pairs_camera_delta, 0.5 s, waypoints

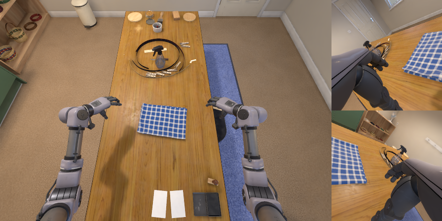R 282 1 786, -13 26 96, -66 -74 11, 87, tips 14 -4 125, 25 98 125, 5 98 125, -15 98 122, -38 93 108. L -307 -1 786, 14 25 96, -63 77 -11, 94, tips 15 8 124, 26 -101 126, 5 -102 125, -16 -101 122, -39 -98 105. Base. Head 0 66. Camera 910, 0 -41 -91

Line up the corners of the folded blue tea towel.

done
